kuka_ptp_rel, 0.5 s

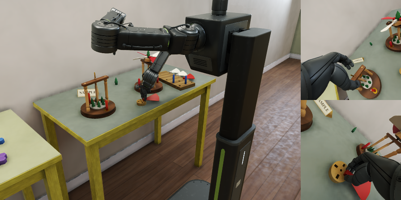R joints 78 -12 -129 79 53 -81 136, 451 64 883, 1 -7 -100, 89 -45 4, 10, tips 13 27 104, 20 49 105, 6 50 105, -9 36 47, -18 35 43. L joints 106 70 -97 122 73 -68 48, 496 251 1197, 0 0 -100, -99 16 0, 40, tips 13 -13 104, 20 -65 105, 6 -66 106, -9 -34 55, -18 -33 50. Torso joints 855. Base. Camera -509 995 1521, 63 -64 -44, -72 -70 0

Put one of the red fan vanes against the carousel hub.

R: PTP_REL {A1 0.83, A2 -1.05, A3 -1.55, A4 -0.39, A5 1.71, A6 0.97, A7 1.46}
R: GRIP(21.9)
R: SET_thumb({thumb_x -1.3, thumb_y -13.4, thumb_z 1.4})
R: SET_index({index_x 0.8, index_y 11.1, index_z 1.3})
R: SET_middle({middle_x 0.3, middle_y 11.0, middle_z 1.3})
R: SET_ring({ring_x 0.3, ring_y -0.4, ring_z 1.2})
R: SET_little({little_x -0.3, little_y 0.0, little_z 1.1})
L: PTP_REL {A1 -0.16, A2 0.05, A3 -0.09, A4 0.04, A5 -0.19, A6 0.17, A7 0.05}
L: GRIP(40.0)
SET_torso({t1 1.4})
